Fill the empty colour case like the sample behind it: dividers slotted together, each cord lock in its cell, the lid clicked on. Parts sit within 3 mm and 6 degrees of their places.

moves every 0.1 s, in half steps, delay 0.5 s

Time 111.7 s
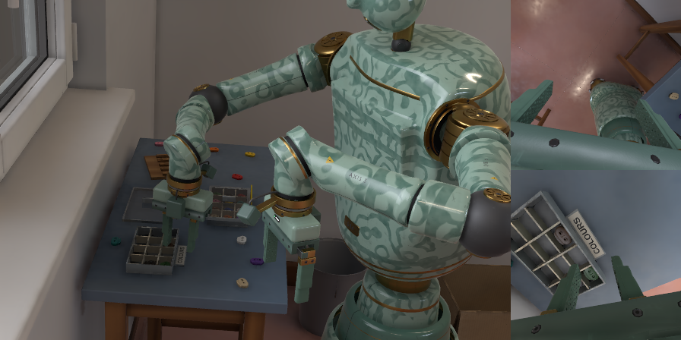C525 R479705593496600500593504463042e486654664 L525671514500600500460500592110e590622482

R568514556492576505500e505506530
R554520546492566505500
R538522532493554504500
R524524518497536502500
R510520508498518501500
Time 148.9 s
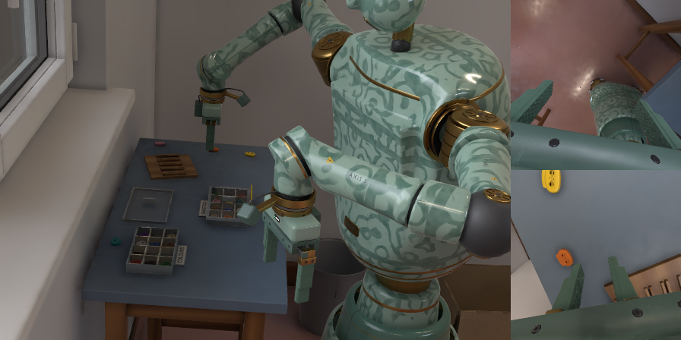C525 R487709732500600500511500401034e545612747 L525671514500600500460500592110e590622482

hold
R500500500
hold
hold
hold
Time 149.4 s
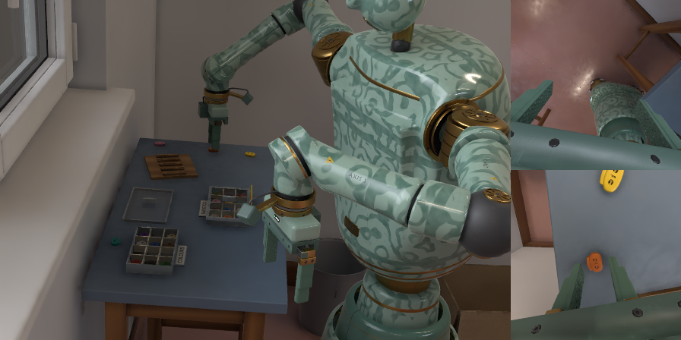C525 R489712738500600500525500403034e546613747 L525671514500600500460500592110e590622482

R501500497
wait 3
R501492502
R502488503500502500500
R504496502500504500500
R505508504500504500500
R502508503
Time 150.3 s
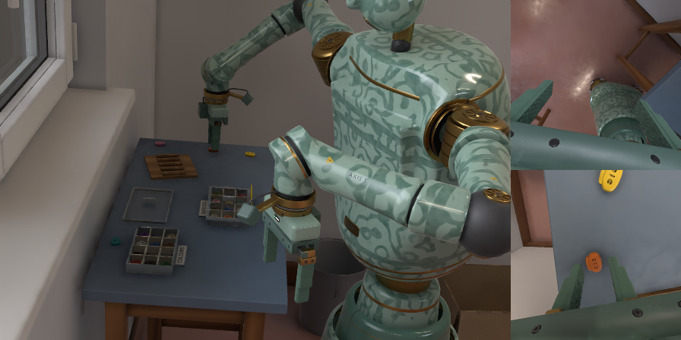C525 R489712738500600500525500403034e545613747 L525671514500600500460500592110e590622482

hold
hold
R500506500
R500512500498498501500
R500514500
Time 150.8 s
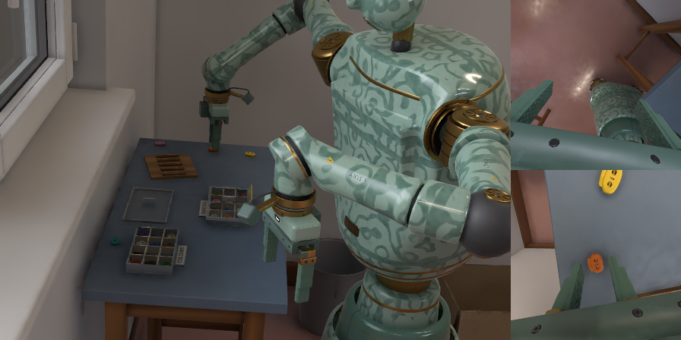C525 R489712739501600500523500403034e546613747 L525671514500600500460500592110e590622482

R502510499
R503506501
R500502500501500502466
R500500500
hold
hold
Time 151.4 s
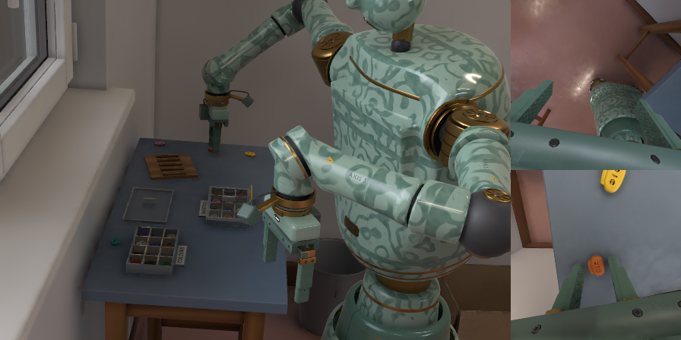C525 R489714739500600499523499403034e545614747 L525671514500600500460500592110e590622482

R500498500
R502488499500498500500e508502502
R500478493500494500500e511502502
R495472467500484500500
R487472437500474500500
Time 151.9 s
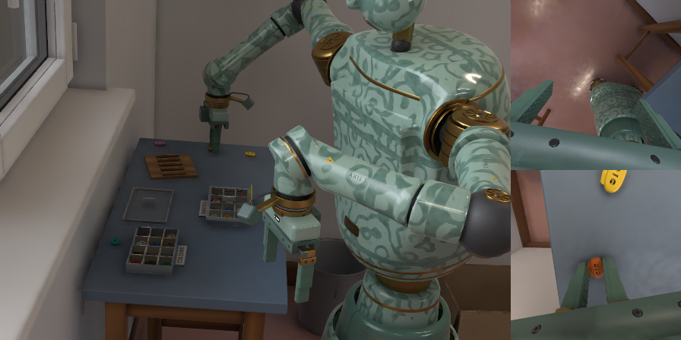C525 R489715739499600500523500403020e545614747 L525671514500600500460500592110e590622482

R482476407502466499500
R477480388501464497500
R476484379499466498500
R475488375498466501500
R477492377500466500500
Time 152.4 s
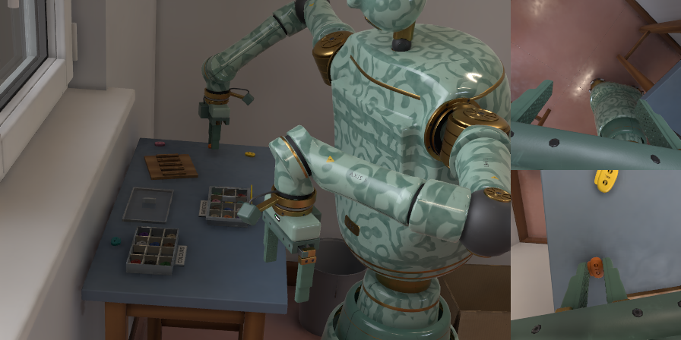C525 R488711734499600500532500405020e547613747 L525670514500600500460500592110e590622482

R475492375500466500500
R475494375500466500500
R475496375498466501500
R475496375498468501500
R475496375500468500500e410542428
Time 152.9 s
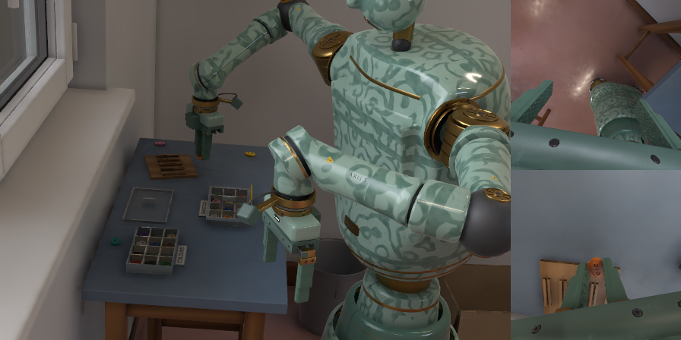C525 R482706703500600500560500420020e535618745 L525671514500600500460500592110e590622482

R477498377500466500500e413534418
R475500375500466500500e421534408
R477502374500466500500
R475502375498466501500
R477504377498464501500
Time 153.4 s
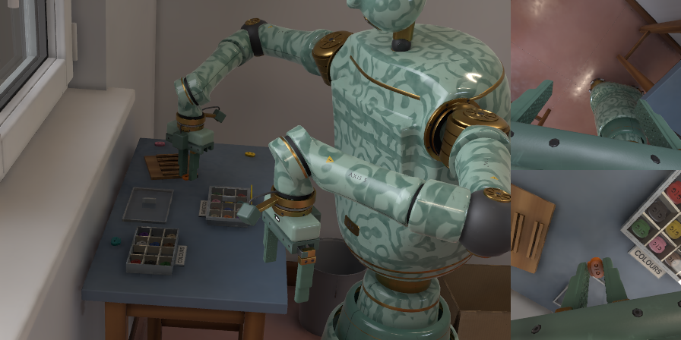C525 R475705666500600501584500446020e507634729 L525671514500600500460500592110e590622482

R477506381498464501500
R481508398498466501500
R485512419498470501500
R489514450498478501500
R495516477498486501500
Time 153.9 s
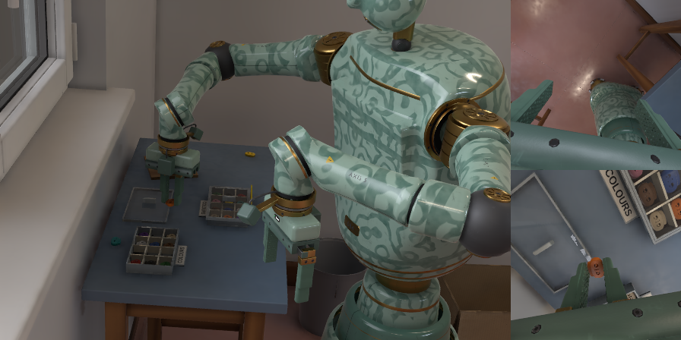C525 R469706636500600501596500472020e491641707 L525671514500600500460500592110e590622482

R498512494
hold
hold
hold
hold
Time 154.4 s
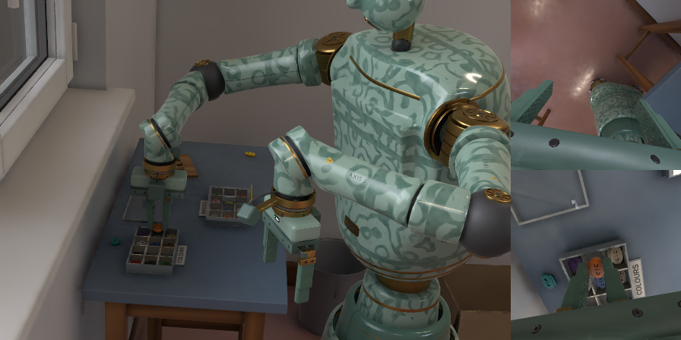C525 R465709614500600500600500498020e484646684 L525671514500600500460500592110e590622482

hold
R501498502
hold
R499498503
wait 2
R502500503
R503500508501500497500
R502502506
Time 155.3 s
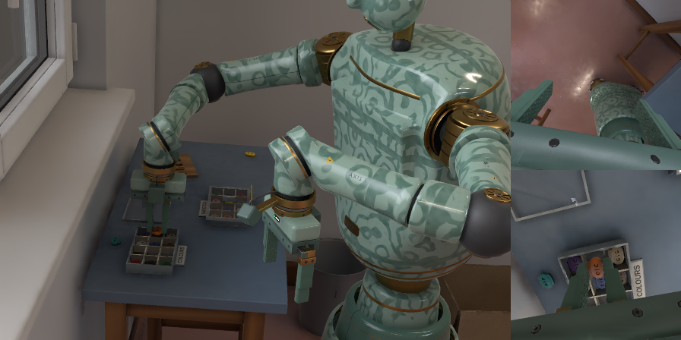C525 R464710614500600500600500500020e484647683 L525671514500600500460500592110e590622482

R501504502
R502504499
R502502499500500500514
hold
hold
hold
